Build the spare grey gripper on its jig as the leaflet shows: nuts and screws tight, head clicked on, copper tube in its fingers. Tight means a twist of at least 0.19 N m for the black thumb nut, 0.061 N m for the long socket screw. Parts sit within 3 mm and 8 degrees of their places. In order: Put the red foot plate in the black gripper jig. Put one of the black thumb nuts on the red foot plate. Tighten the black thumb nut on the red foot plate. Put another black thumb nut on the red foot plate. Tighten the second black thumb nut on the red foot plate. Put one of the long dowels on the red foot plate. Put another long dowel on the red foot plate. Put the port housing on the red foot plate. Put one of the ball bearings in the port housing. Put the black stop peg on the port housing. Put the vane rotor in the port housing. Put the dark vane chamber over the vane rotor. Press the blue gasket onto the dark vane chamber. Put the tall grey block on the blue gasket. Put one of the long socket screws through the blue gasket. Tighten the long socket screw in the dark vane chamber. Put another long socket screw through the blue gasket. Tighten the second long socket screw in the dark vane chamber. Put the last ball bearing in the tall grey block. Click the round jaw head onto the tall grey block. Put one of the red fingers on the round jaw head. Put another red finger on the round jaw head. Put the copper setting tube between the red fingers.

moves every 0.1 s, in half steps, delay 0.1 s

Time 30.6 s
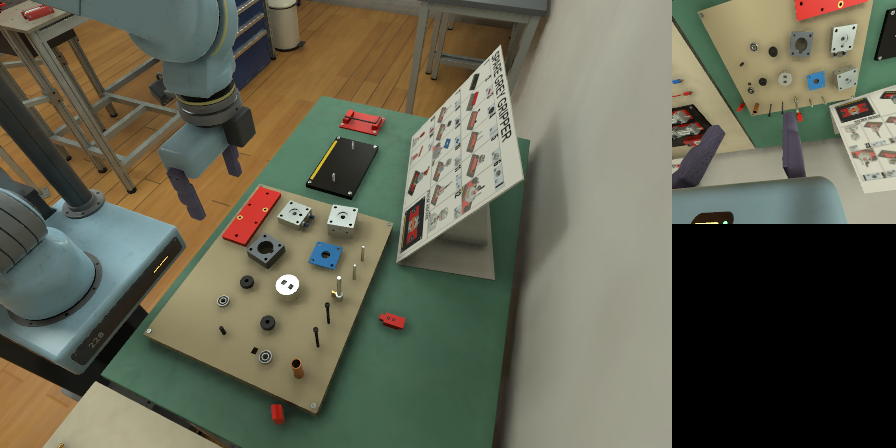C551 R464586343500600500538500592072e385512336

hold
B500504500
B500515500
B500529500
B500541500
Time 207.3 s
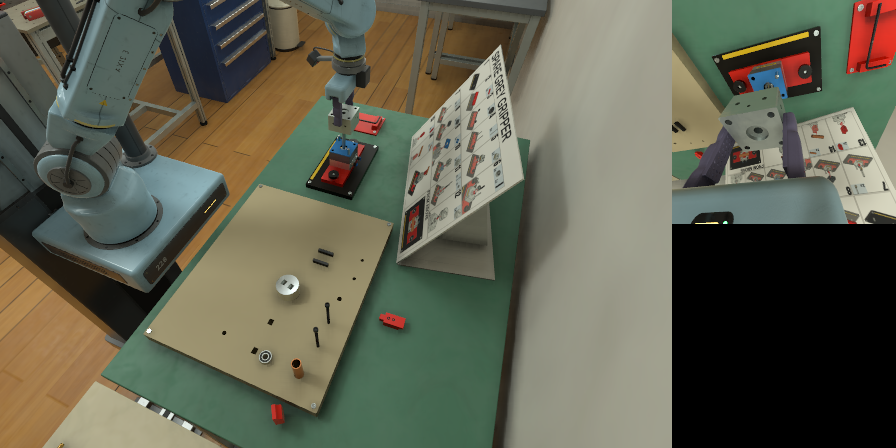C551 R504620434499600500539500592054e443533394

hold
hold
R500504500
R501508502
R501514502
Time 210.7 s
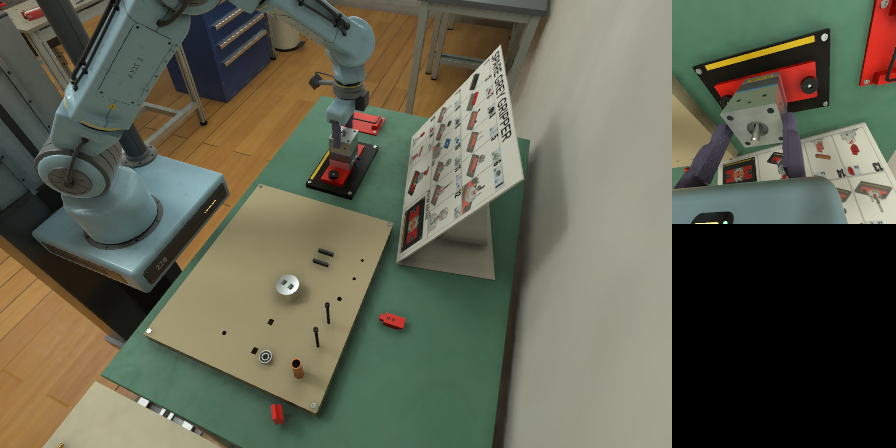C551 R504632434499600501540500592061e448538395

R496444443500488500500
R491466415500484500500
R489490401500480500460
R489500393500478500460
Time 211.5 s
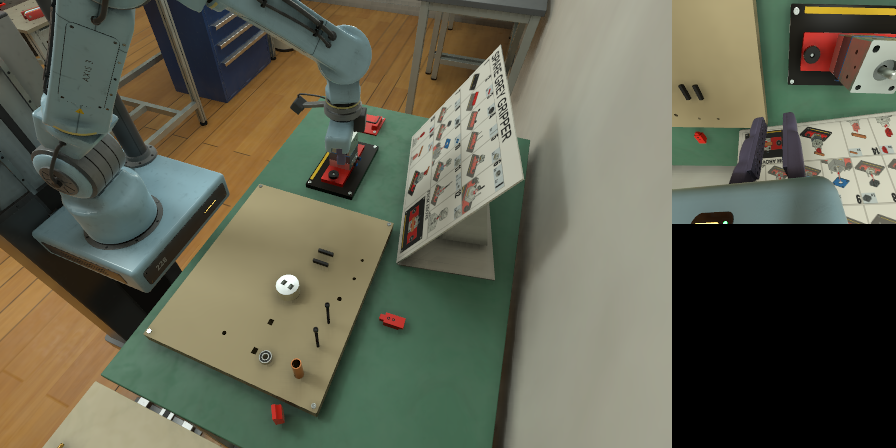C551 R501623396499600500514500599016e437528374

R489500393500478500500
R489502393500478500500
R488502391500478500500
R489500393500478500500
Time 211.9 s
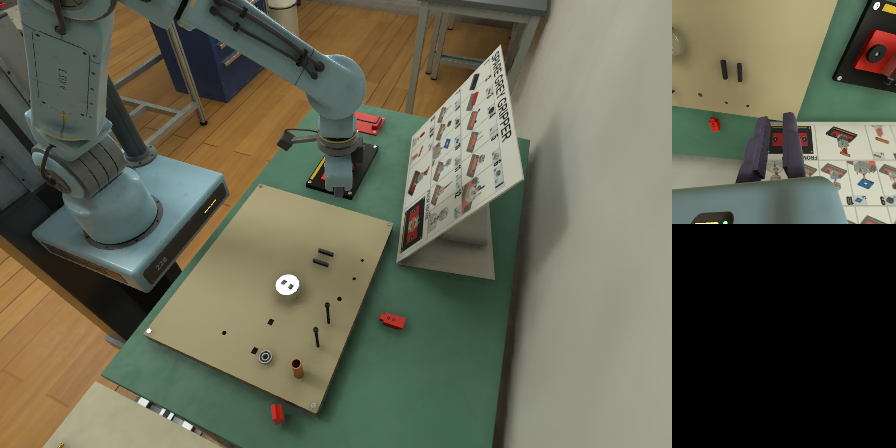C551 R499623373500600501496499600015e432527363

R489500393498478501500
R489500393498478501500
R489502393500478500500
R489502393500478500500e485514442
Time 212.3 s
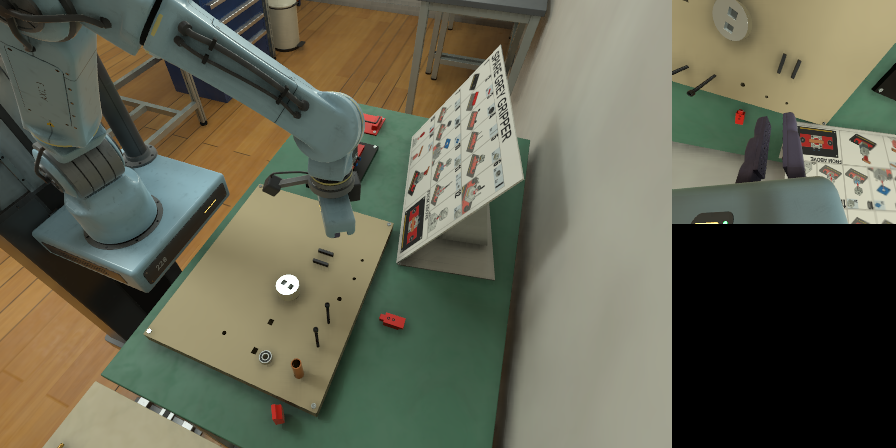C551 R496623349499600500479500598015e428528352

R489502395500478500500e485518442
R490512403500480500500
R492524419500482500500
R495532447
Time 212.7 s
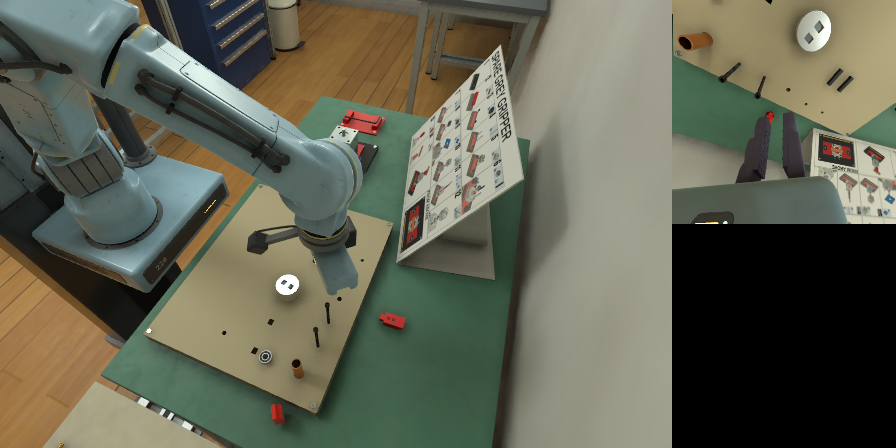C551 R494625327500600501464499593015e425532340

R498532480
R499522496
R500510500
hold
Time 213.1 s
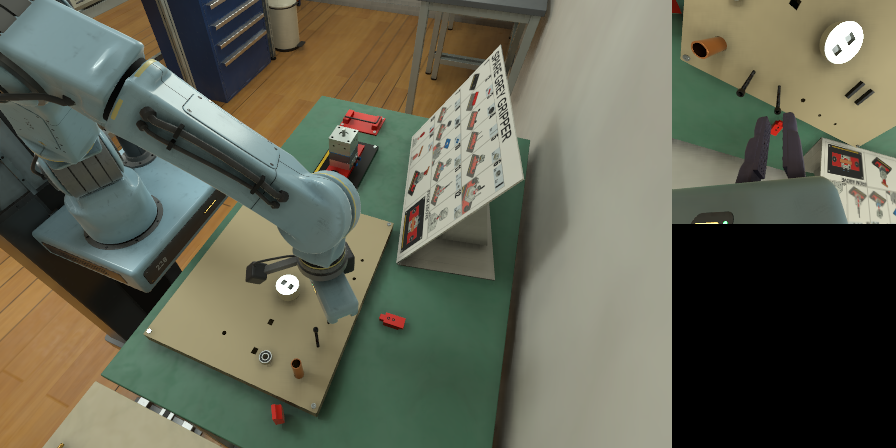C551 R494631322499600501462499592015e427535335

R500500500
hold
hold
R501512498
R503522497500498500500
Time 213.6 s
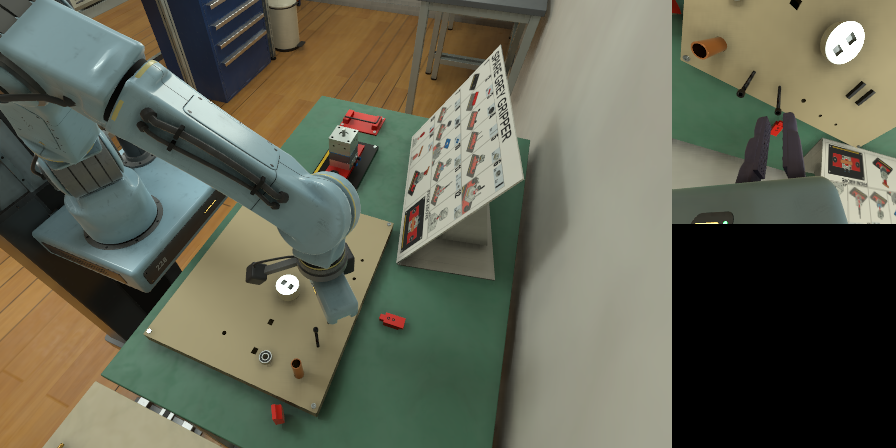C551 R494631322500600501462499592015e427535335

R503522497
R501514498
R500508500
R500504500
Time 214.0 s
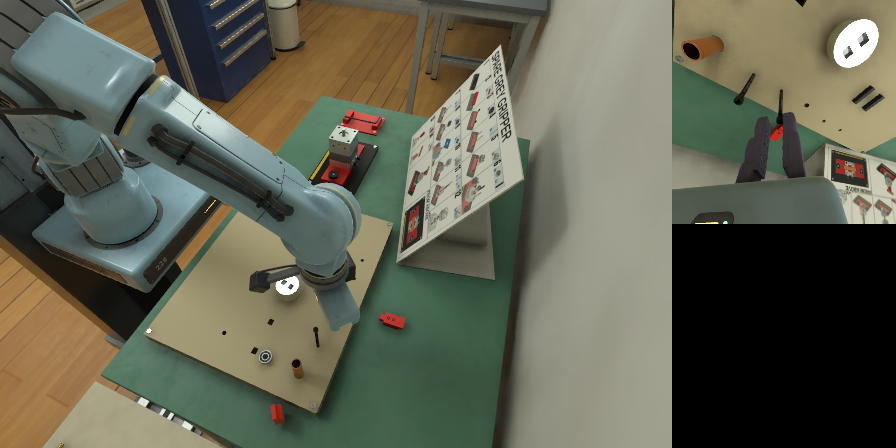C551 R494635321500600501461499592015e429538334

hold
R500500500500500500485
hold
hold
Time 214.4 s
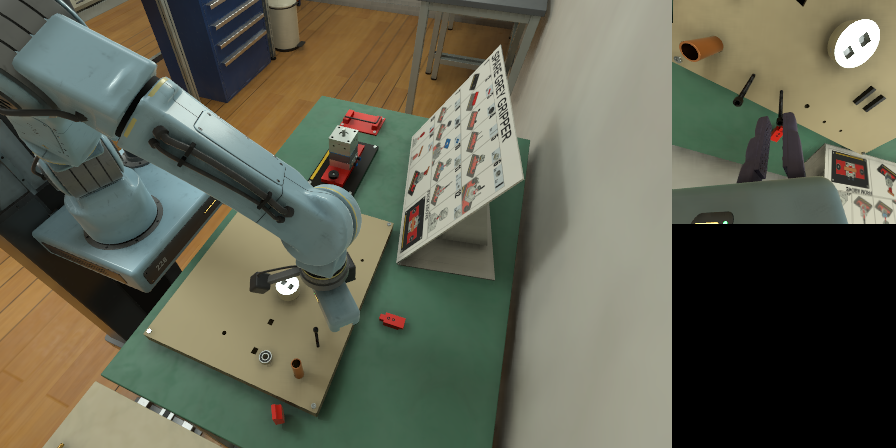C551 R494636321500600501461499592011e429538334

hold
hold
hold
R500468500
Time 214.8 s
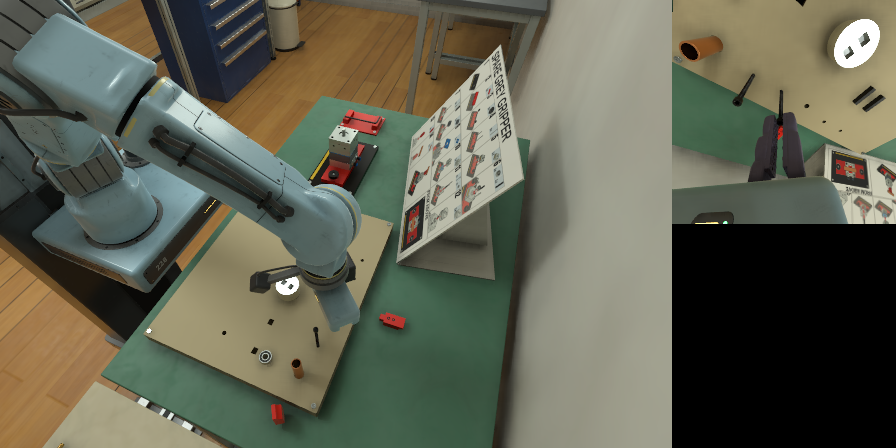C551 R494636321500600501461499592007e429538334

R501438504500498500500
R499428525500486500500
R500434548500468500500
R501456573500452500500
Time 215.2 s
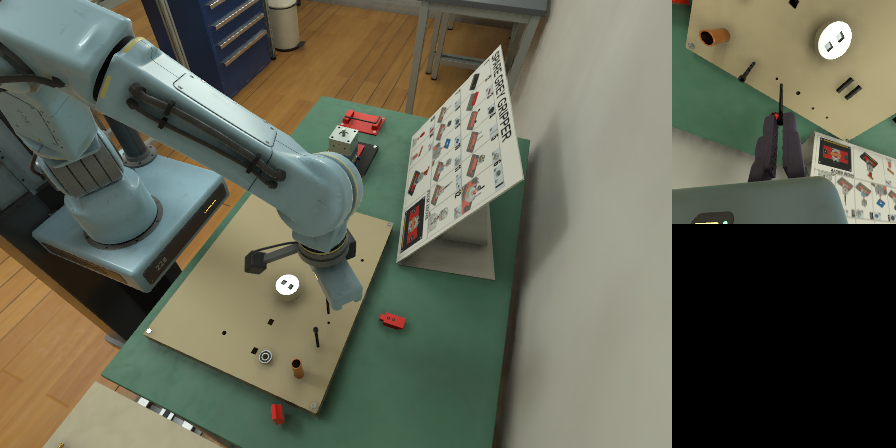C551 R494623325500600501454499589007e425533337

R502474589500442500500
R503484595500438500500
R502484599500436500500e498488521
R501484600500436500500
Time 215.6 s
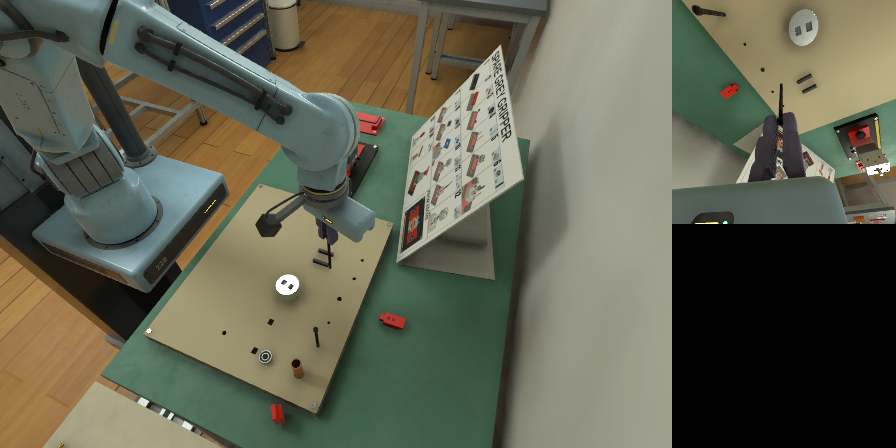C551 R494617345500600500420500560007e423528344

R500482598500436500500
R500482598502436499500
R502484598502438501500
R501484596500438500500
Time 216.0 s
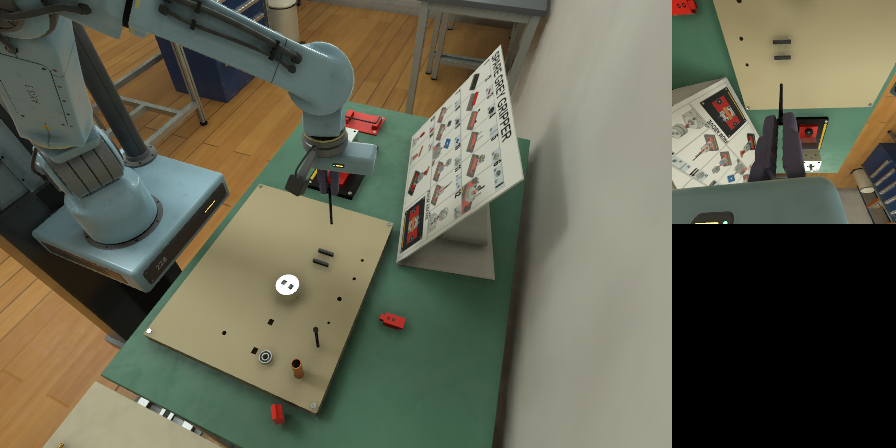C551 R494613366500600500401500515007e423526350

R501484596500438500500
R500484598500436500500
R503484595502438499500
R502484598502438501500
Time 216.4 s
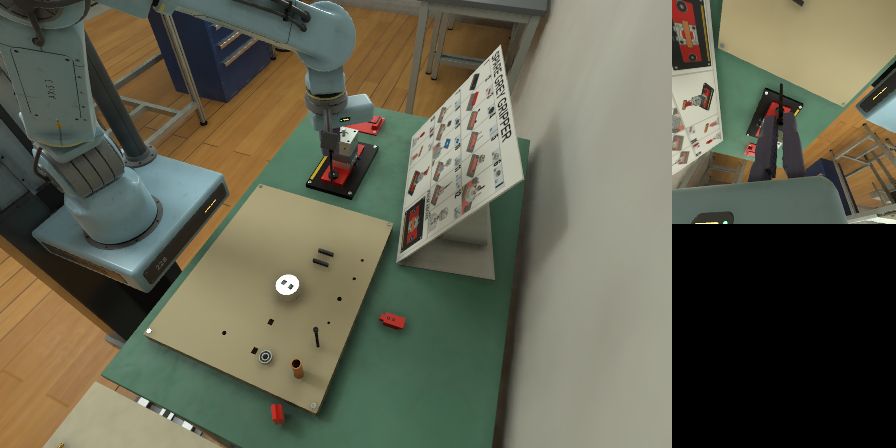C551 R495610388500600500406500466007e426526355

R501484596501438502500
R501484596500438500500e534516523
R500484598502438499500
R502486591502440499500
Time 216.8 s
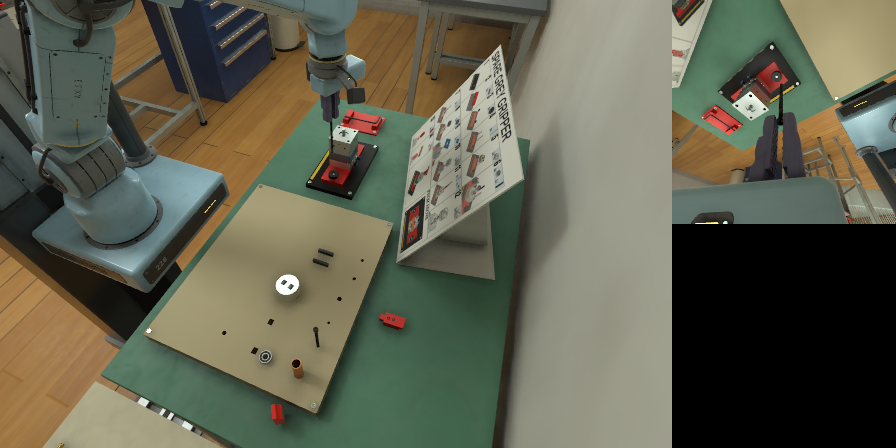C551 R495606409500600501432500427007e433528360

R501492581500446500500
R499506552500466500500
R500518527501484502500
R500516508
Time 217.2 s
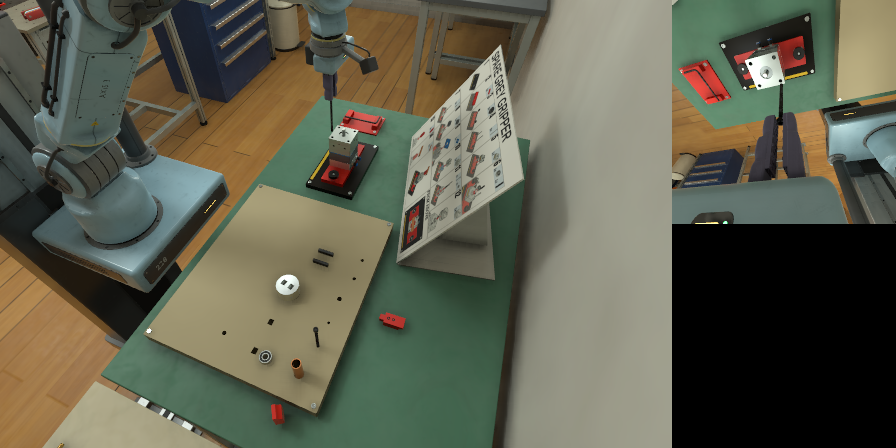C551 R495606424499600501460500408007e440532367

R501508502
hold
R499500498500500500500
R500500500
hold
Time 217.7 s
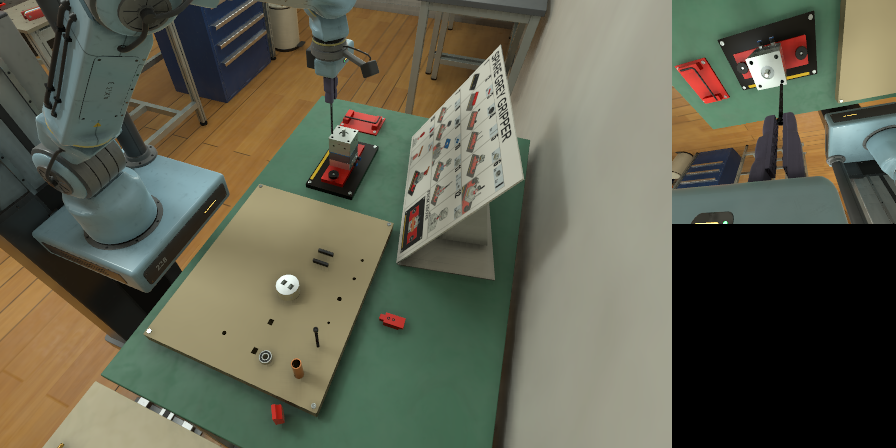C551 R495607424499600501461500408007e442533367

hold
R503504497
R505506496498500501500
R503506497
R498506501
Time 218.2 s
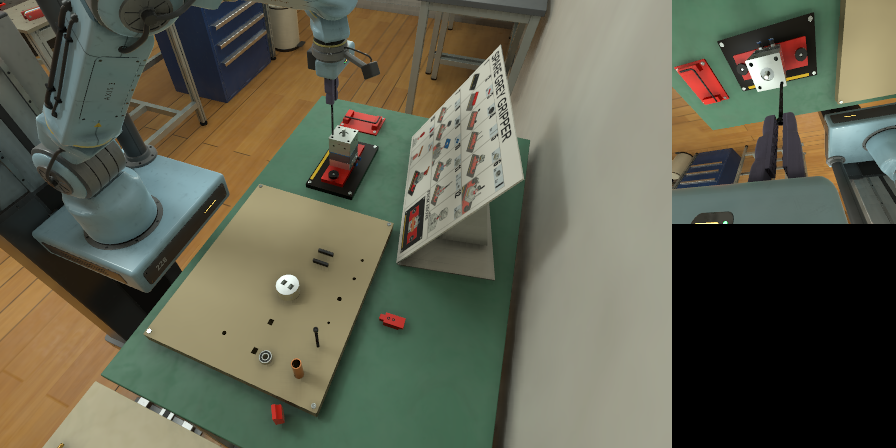C551 R495608424499600500461500408007e442533367

R496508501
R499510502
R499510502
R500508500
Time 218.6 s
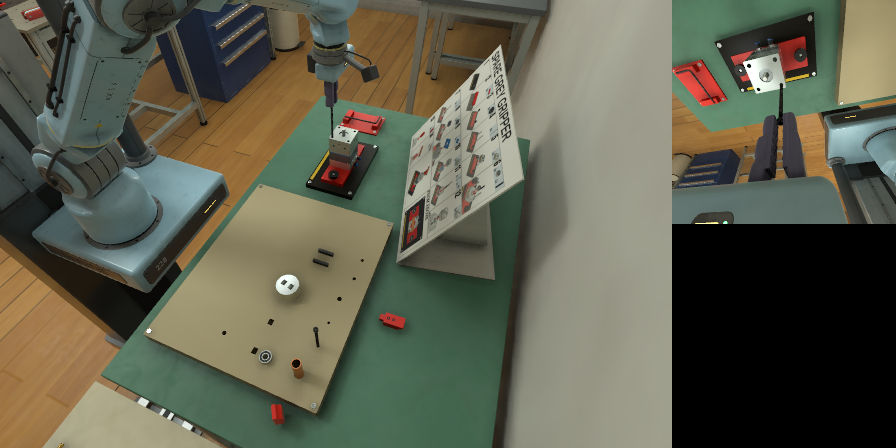C551 R495610424499600500461499408007e443534367

R500504500
hold
hold
R500522500
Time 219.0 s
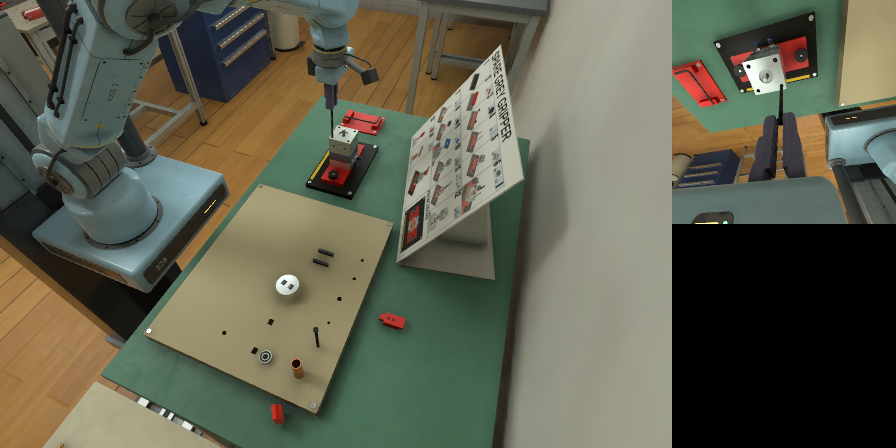C551 R495611424499600500461499408007e443534367

R500544500
R502554499
R500552500
R500552500
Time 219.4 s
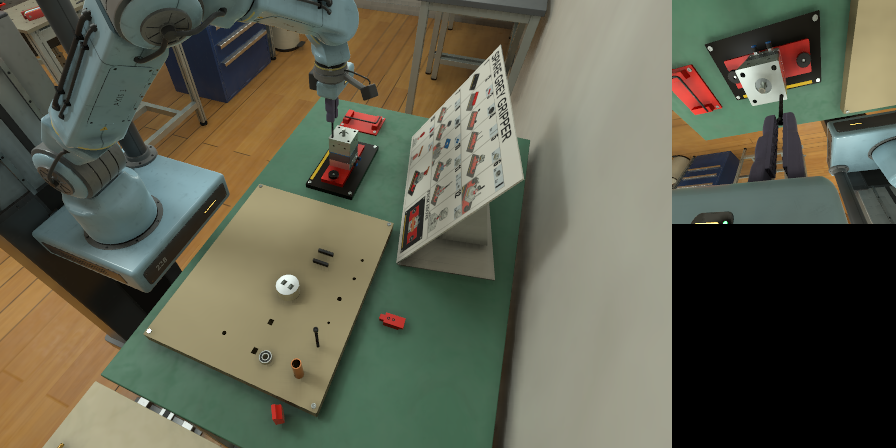C551 R495620424499600500461499408007e446537367

R499550498
R499540498e519518494
R498526501e513514496
R500512500e506506498
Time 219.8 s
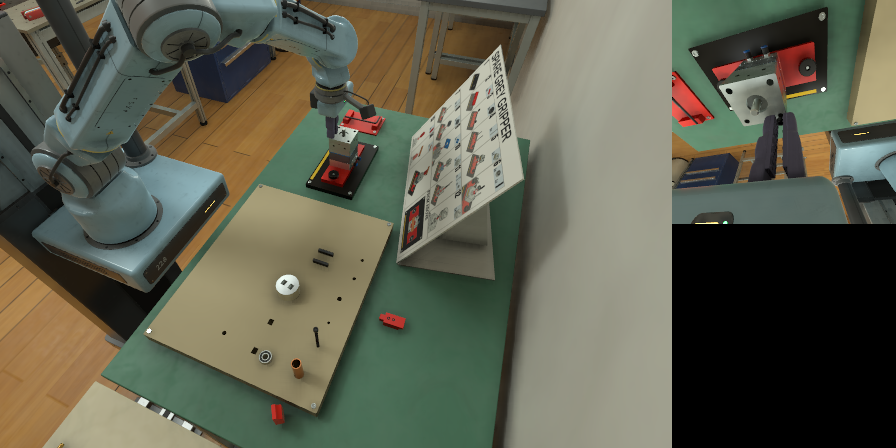C551 R495630424498600500461499408007e451541367

R500504500
hold
hold
R501504502500544500500
R499502502500586500500
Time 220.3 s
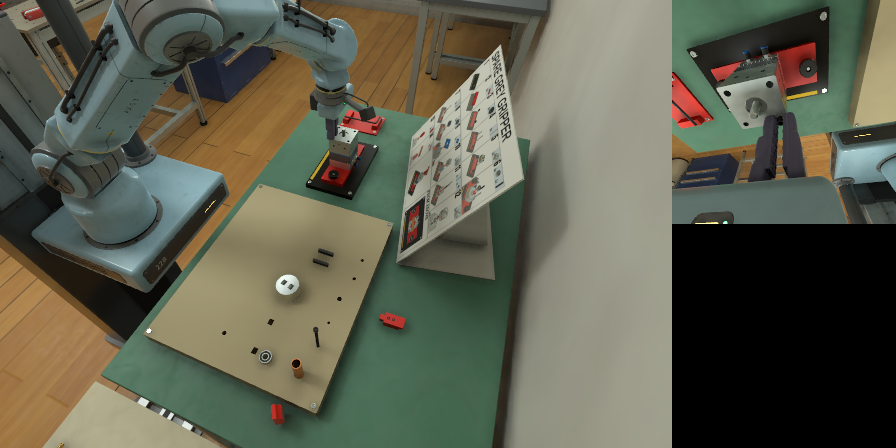C551 R495631424499600500456500410007e452542367

R499502502499600498500
R501502502498604499500
R501502504498604501500e490488524
R501502504500602500500
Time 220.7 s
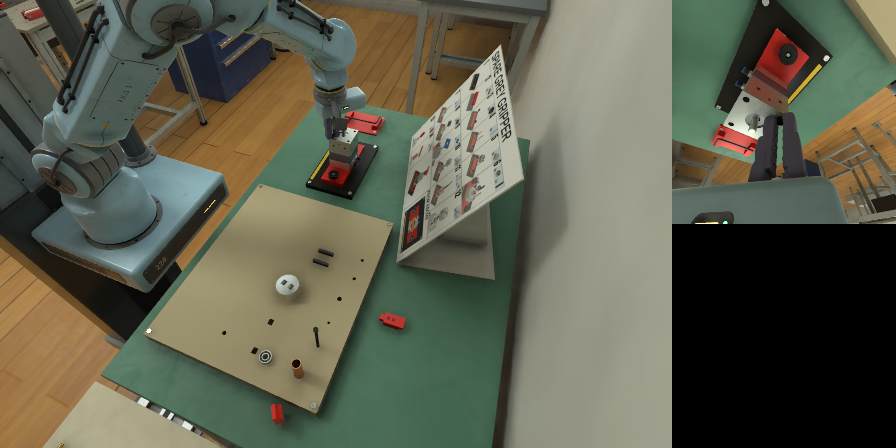C551 R494631425499600500406499466007e449538372

R503502503500602500500
R503502503498604501500
R505502503498604501500
R505502503499604498500
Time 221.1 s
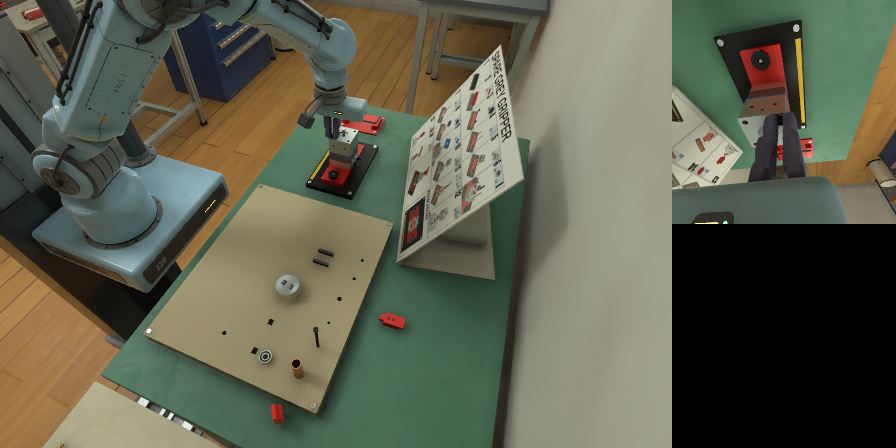C551 R494631425498600501409498541007e446535377

R505500503499604498500
R506500500500602500500
R506500500500602500500e492494523
R506500500500602500500
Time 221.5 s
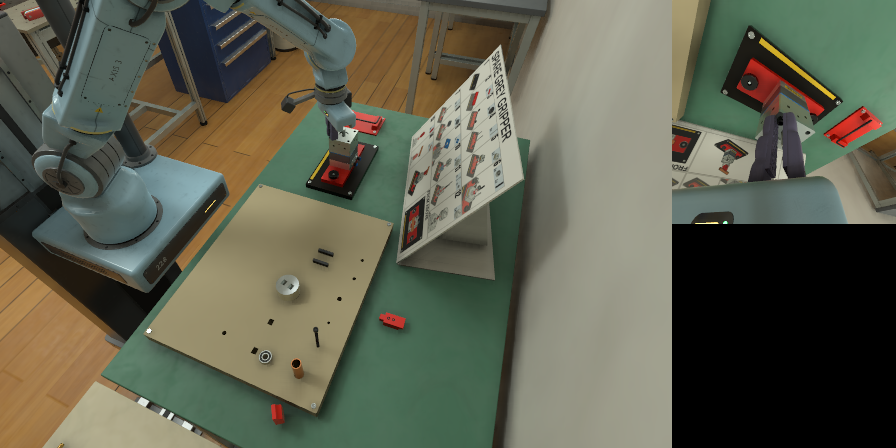C551 R495631426499600502465498594007e443532384

R506500500500602500500
R506500498498604501500
R506500498500604500500
R505498496500604500500
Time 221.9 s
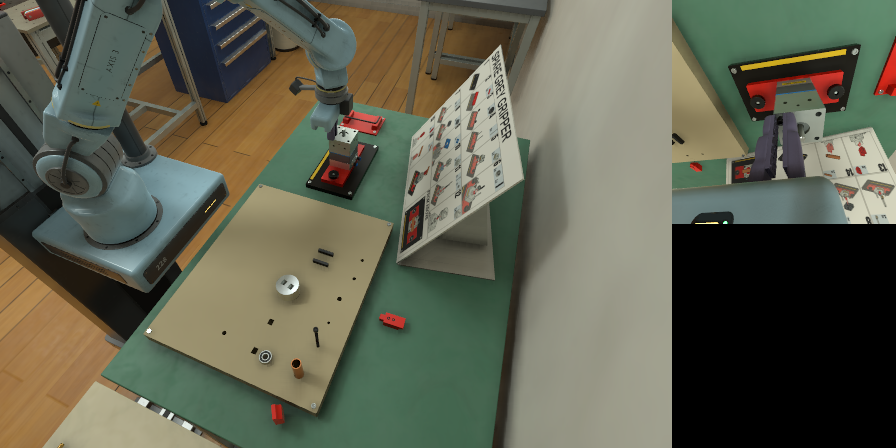C551 R495631426500600501541499591007e441531390

R505498496500604500500
R505498496500602500500
R505498496500602500500
R505498494500602500500
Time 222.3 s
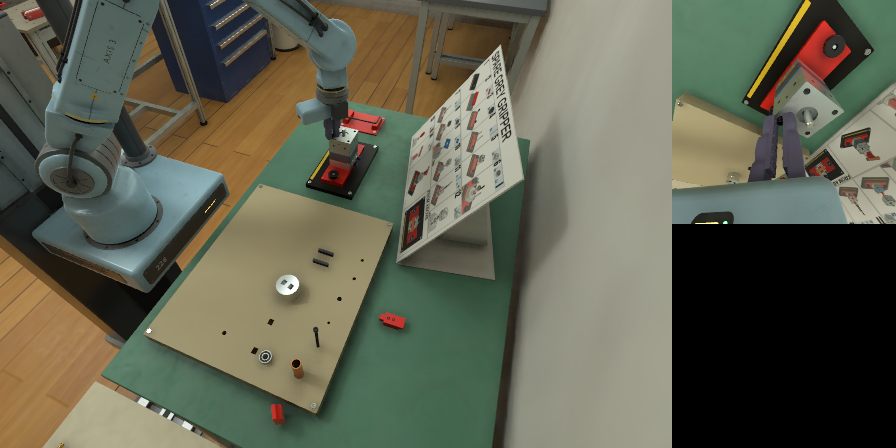C551 R496631425500600501593500536007e438530396

R503498495500602500500e490498522
R503498495499602498500
R503498495499602498500
R501498496500602500500
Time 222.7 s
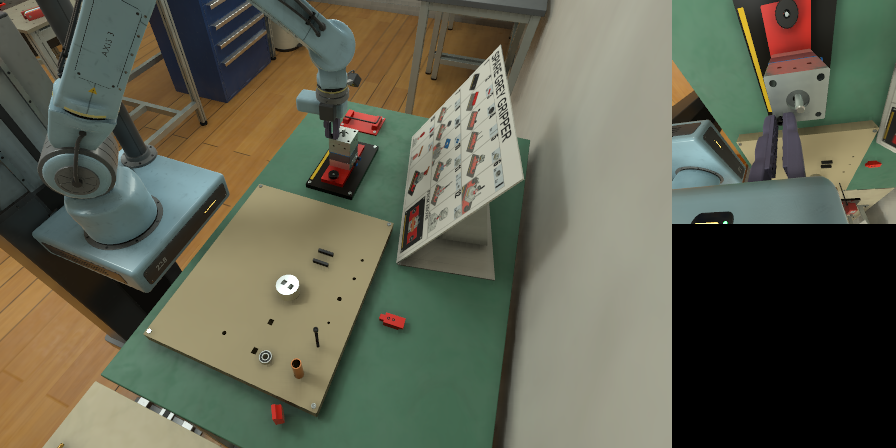C551 R496631425500600500591500459007e436529402

R501496498500602500500
R501496498499594498500
R501496498501558498500
R504496499501522498514
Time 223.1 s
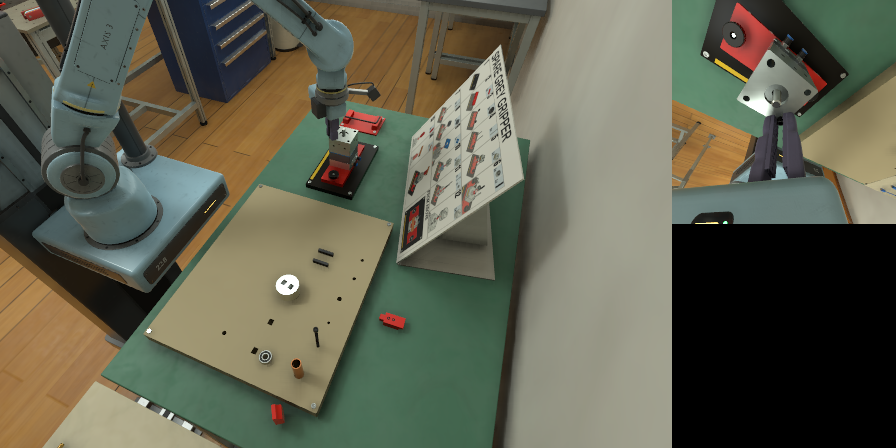C551 R495632424499600500542500409007e433530409

R504496499499502498506
hold
R500500500500500500500
hold
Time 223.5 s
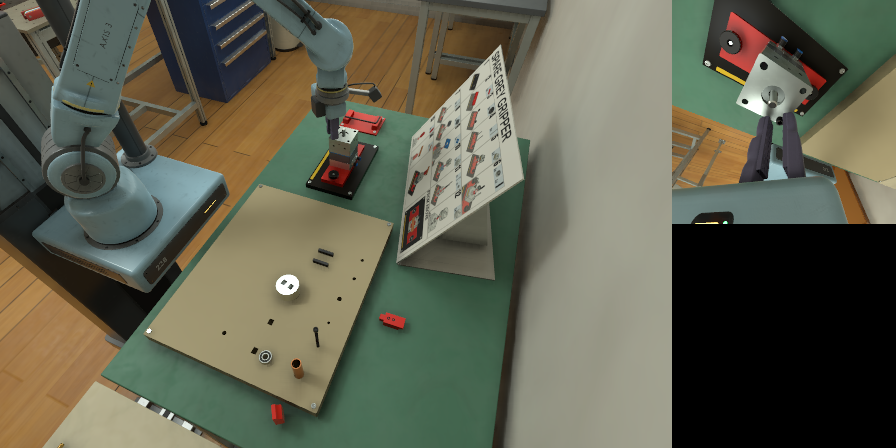C551 R496631424500600500539500408013e433530410

R501500498
R501498498502492501500
R504498499502456501500
R504498501500418500500
R503500503500402500500
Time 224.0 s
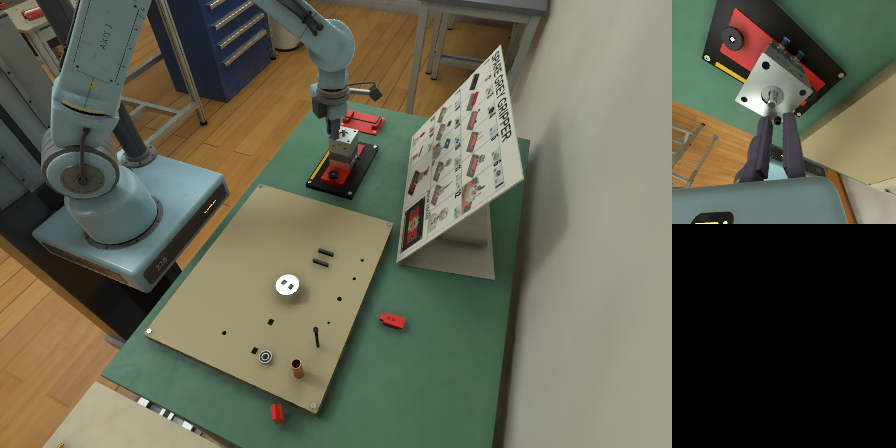C551 R496631424499600501552501414013e434530408

R504500505500396500500e516500464
R503502503500398500500
R501502504500398500500
R500500506500400500500
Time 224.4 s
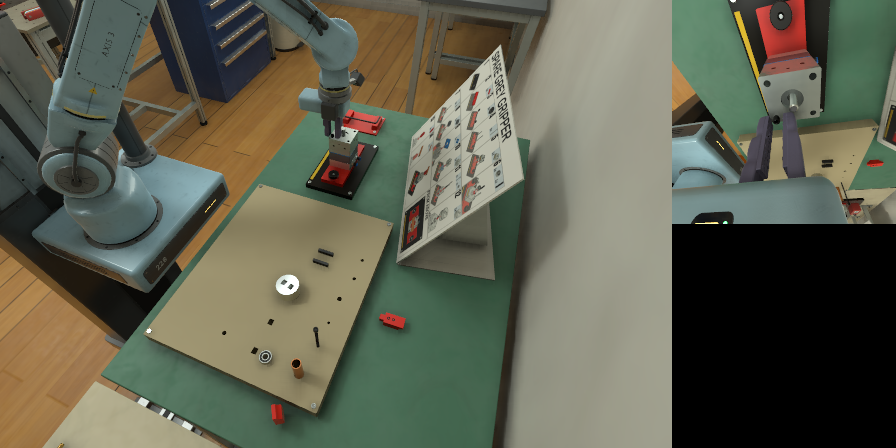C551 R497631424499600501597501475013e437530401

R500500506500400500500
R497502505500400500500
R495502506500398500500
R495500504500398500500
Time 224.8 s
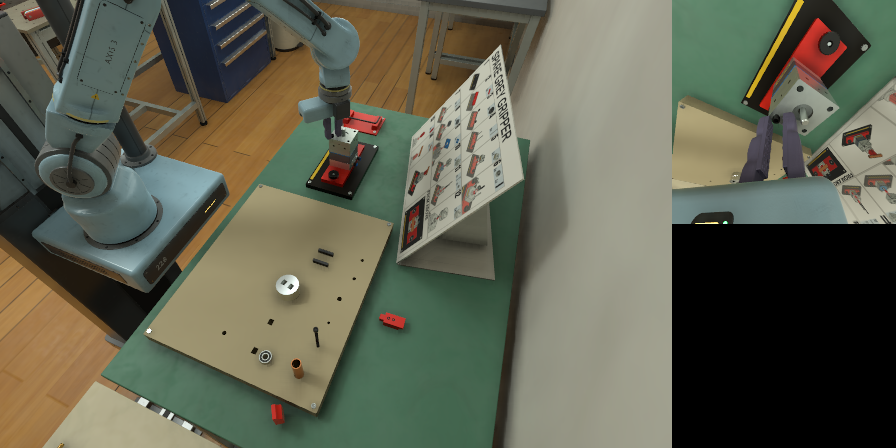C551 R497631426499600501587500550013e439530396

R497500503500400500500
R495500504500398500500
R494500502500396500500
R494500500500398500500e511508467
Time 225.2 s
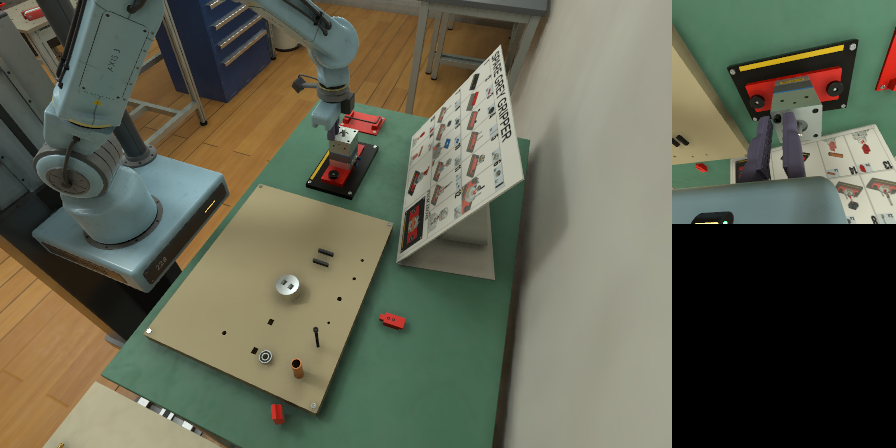C551 R496631427499600501526500597013e441531390

R496502499500400500500
R495502497500398500500
R495500497500400500500
R496500495500398500500
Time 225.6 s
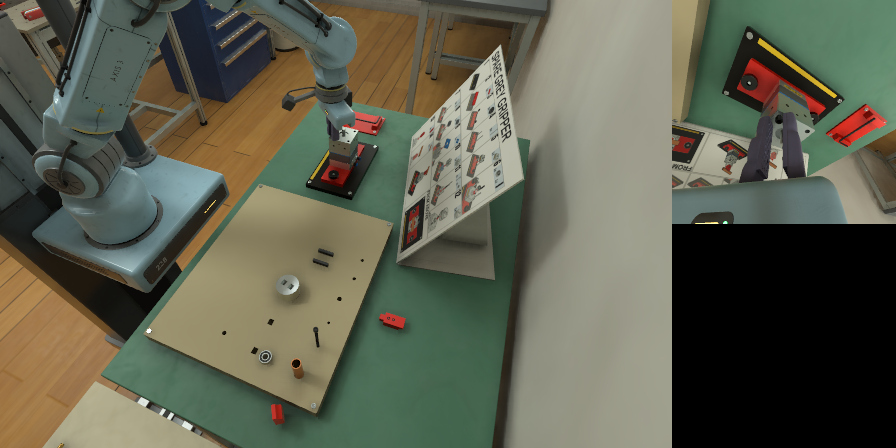C551 R495631426499600500450499587013e444533384

R496500495500396500500
R497500497502398499500
R497502497502398499500e513514465
R500502494500400500500
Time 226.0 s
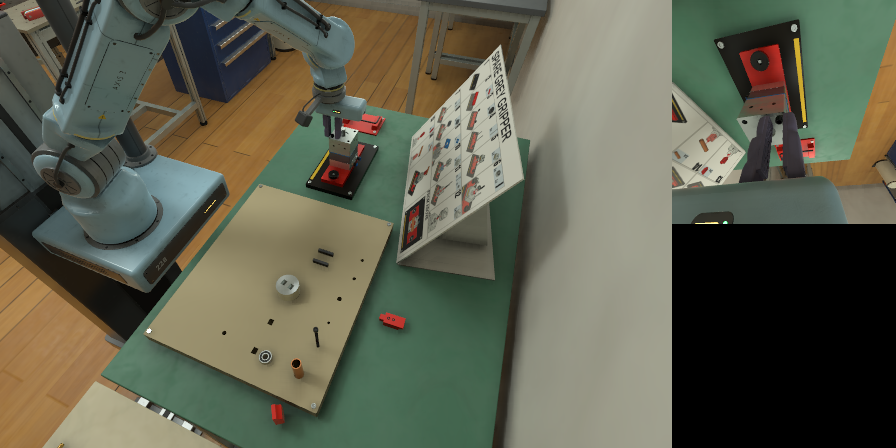C551 R494630426499600500403499526013e446535377

R500500494500398500500
R503500495502398499500
R503500495500400500500
R504502499500400500500
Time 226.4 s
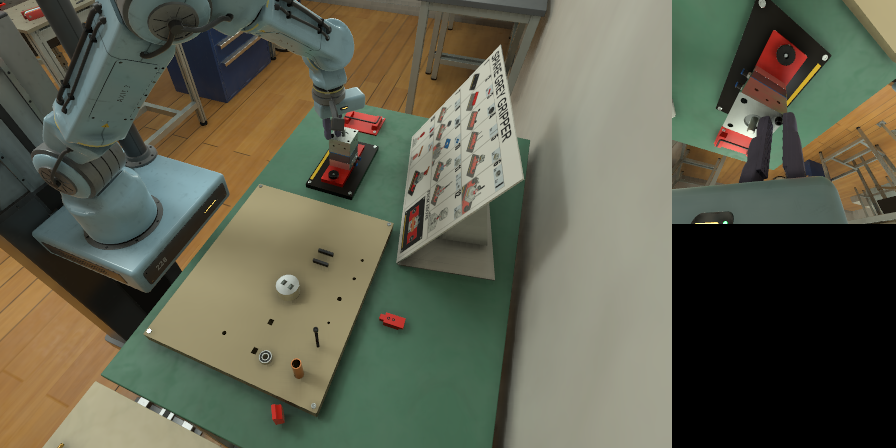C551 R494631424500600500413500451013e448538371

R504502501500406500500e518522476
R504500501500442500500
hold
hold
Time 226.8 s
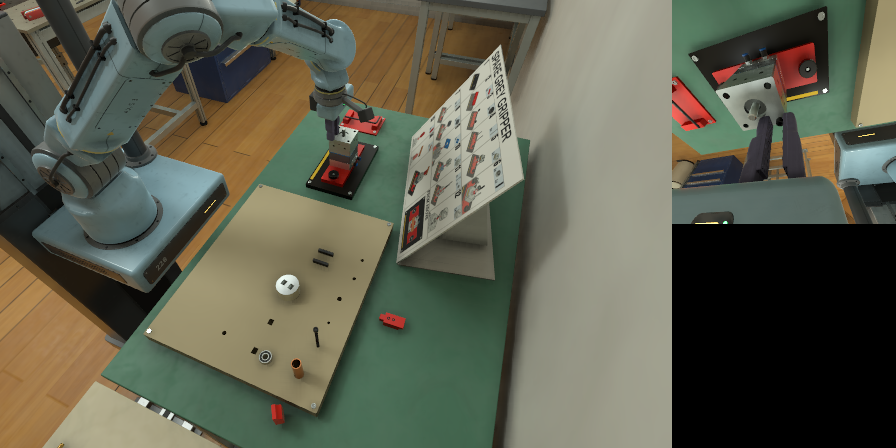C551 R495631424500600500460500408013e451542366

hold
R500500500
hold
R500500500501500502487
hold
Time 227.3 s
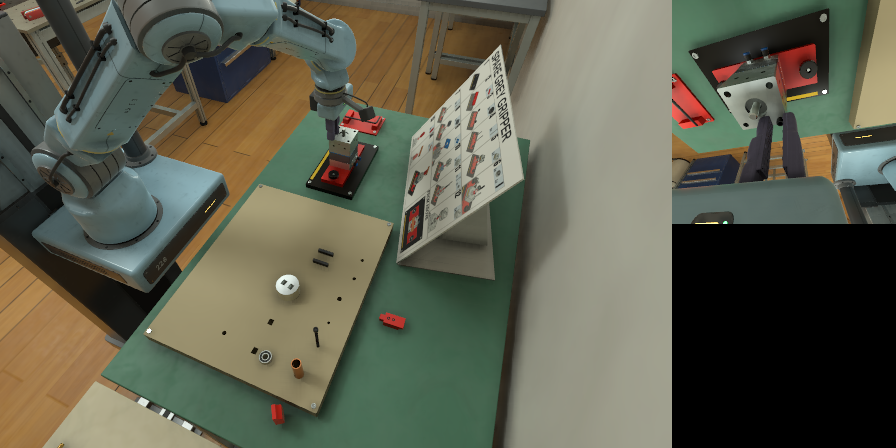C551 R495631424500600500460500408013e451542366

hold
hold
R500500500500522500500
R499500502499564498500
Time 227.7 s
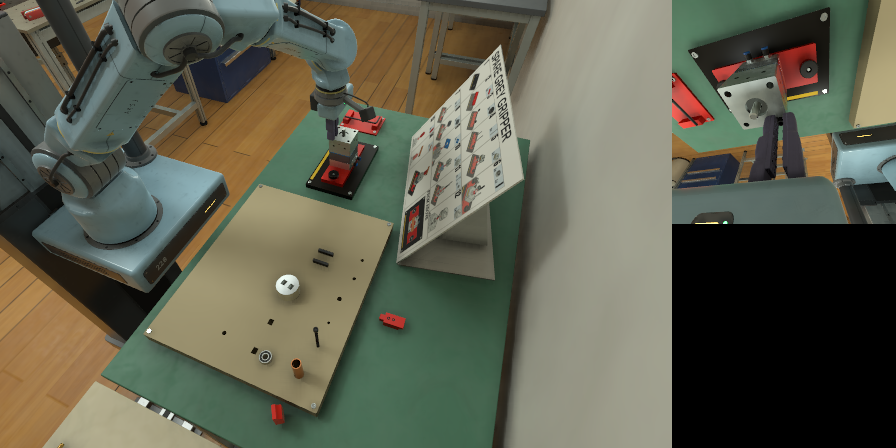C551 R495631424499600501459500409007e451542366

R497500503499594498500
R497500503500602500500
R499500504500602500500
R499500504498602501500
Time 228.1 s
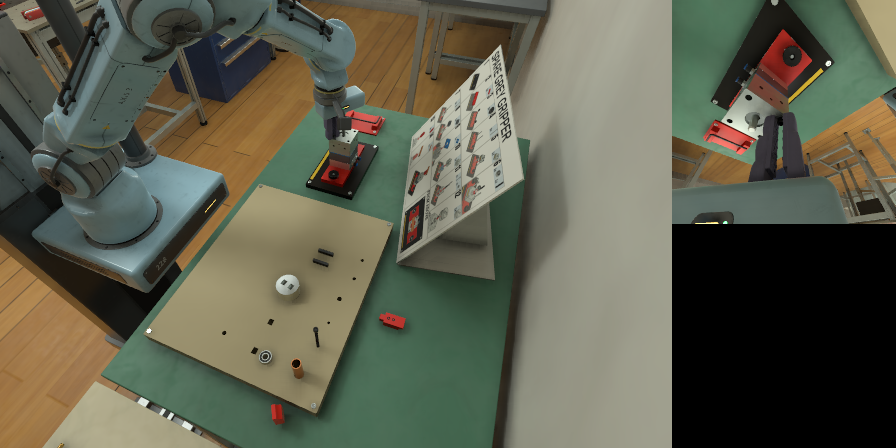C551 R494631424500600501410500456007e449539370

R499500504498602501500e489488526
R501498504499602498500
R501498504499602498500
R503498503500602500500
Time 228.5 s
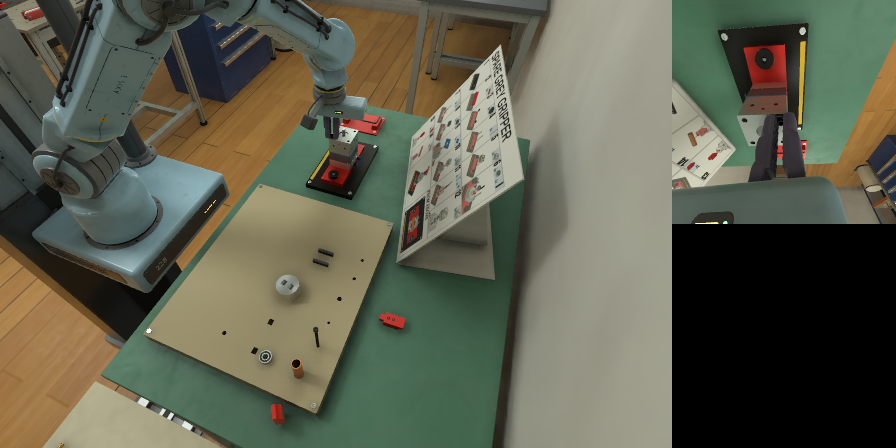C551 R494631425500600500406500533007e446535376

R503498503500600500500
R505498503498602501500
R505498503498602501500
R507498502500604500500e492492523
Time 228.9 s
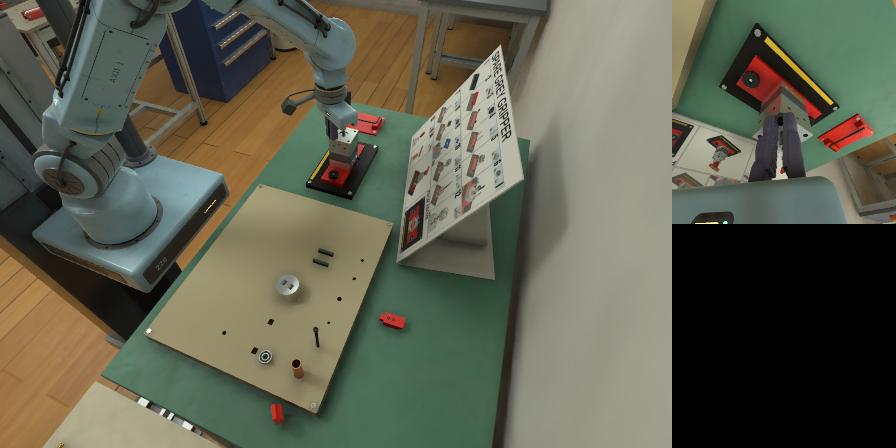C551 R494631426499600500456499590007e443533383

R506496500500602500500
R506496500500600500500
R506496498499602498500
R506496498499604498500
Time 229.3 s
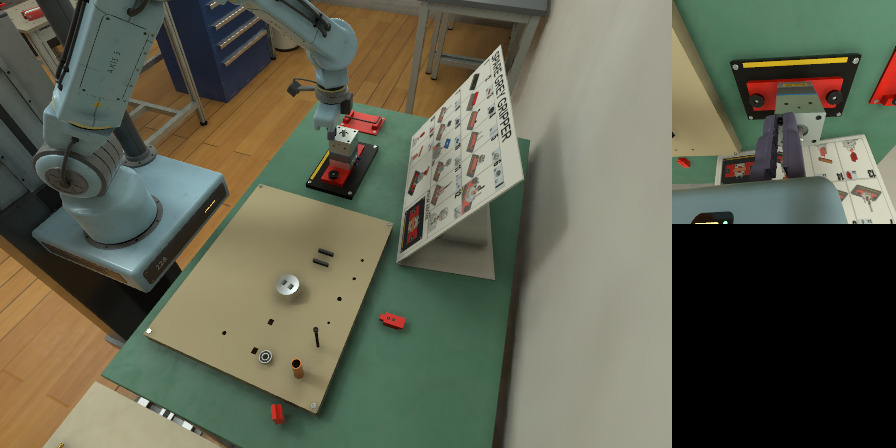C551 R495631426499600501532500595007e442531389

R506496498500602500500
R505496496500600500500
R505496496500600500500
R505494496500602500500
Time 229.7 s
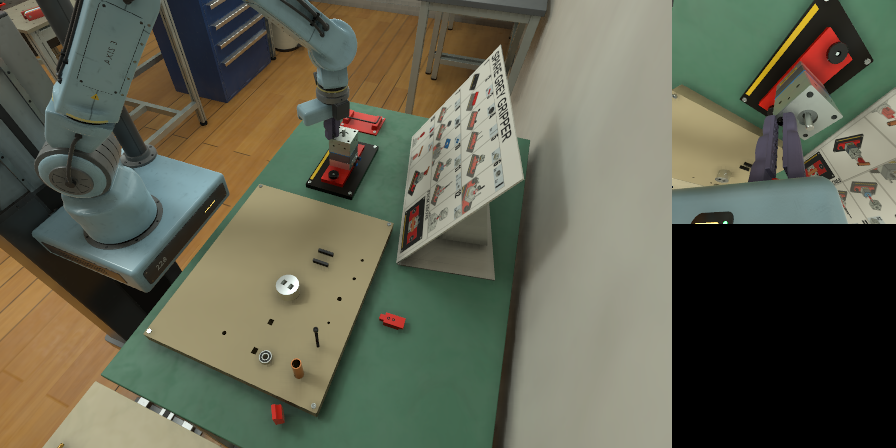C551 R496631426499600501590501544007e439530395

R503494495500602500500e489496520
R503494495500602500500
R501494496500602500500
R501494496499604498500
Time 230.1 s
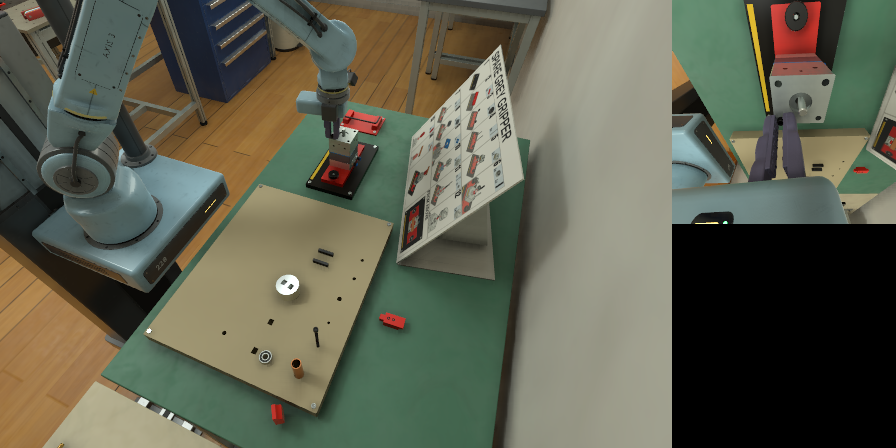C551 R496631425499600501595502468007e437530401

R501494496499602498500
R499494496500602500500
R499492498500580500500
R501492498500538500500
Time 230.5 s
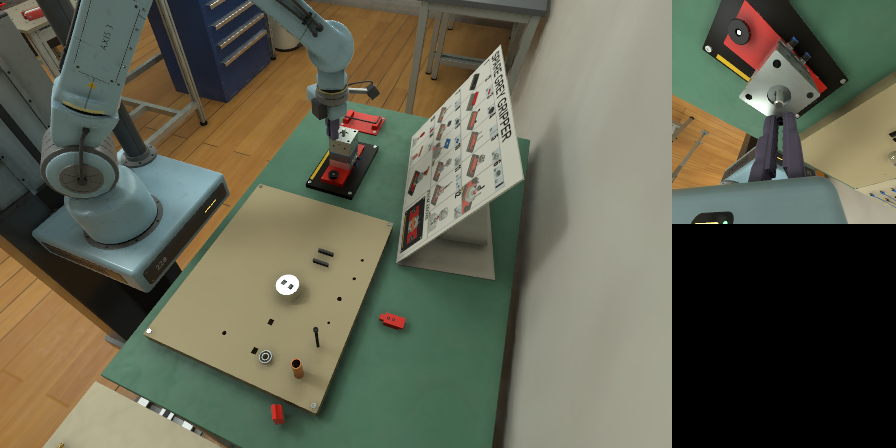C551 R495632424499600501547501412007e434529408

R502492499500508500515
R502492499499500498506
hold
R498502501
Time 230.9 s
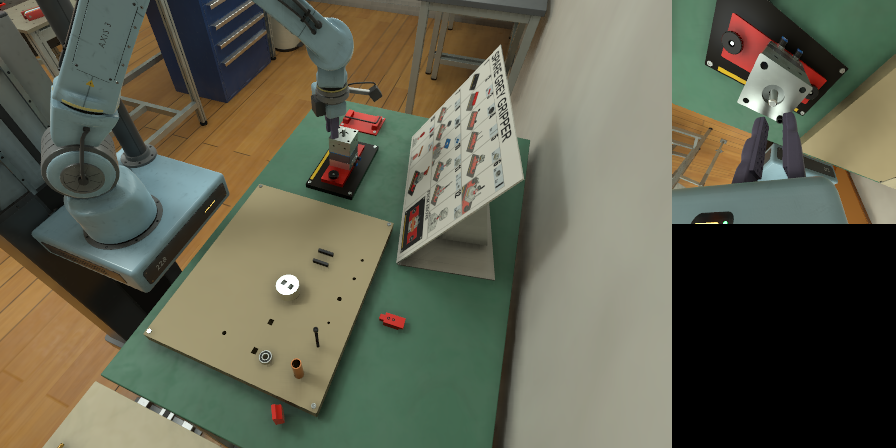C551 R496630424500600501538501408016e433529409

hold
hold
hold
R501500496
R503500495500476500500
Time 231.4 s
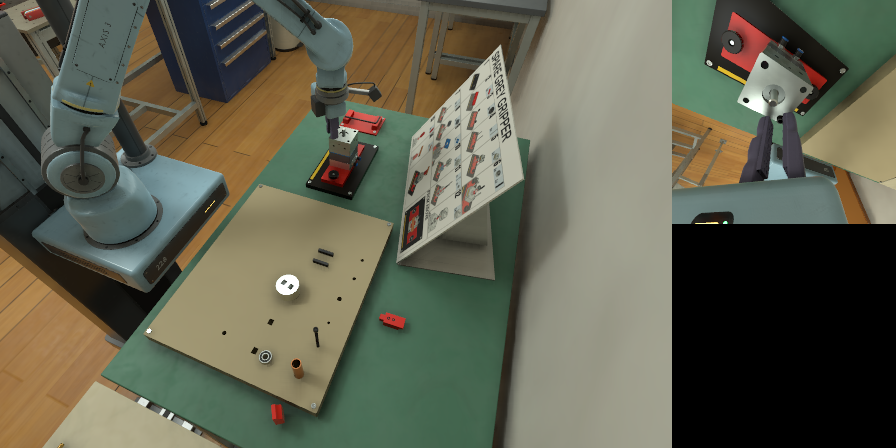C551 R496631424500600501539501408013e433529409

R504500499500436500500
R505500503500406500500e515502466
R506500505500398500500
R504500505500398500500
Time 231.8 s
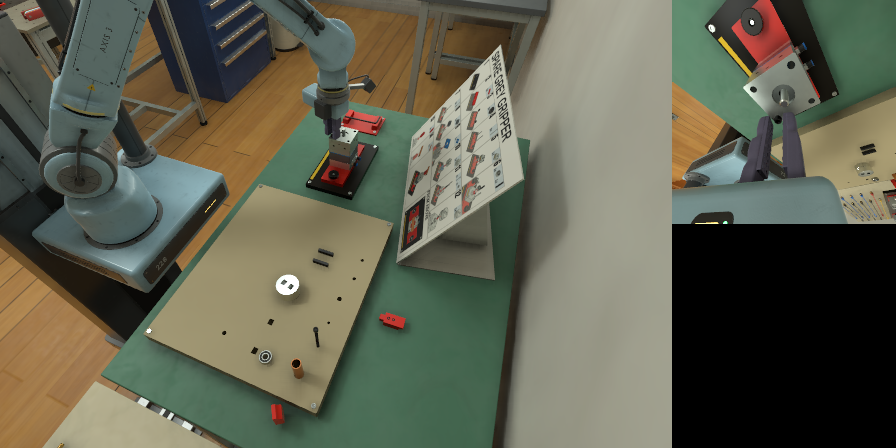C551 R496631424500600501579501439013e435529405

R502502506500398500500
R499502504500398500500
R499500504498398501500
R498500507498398501500
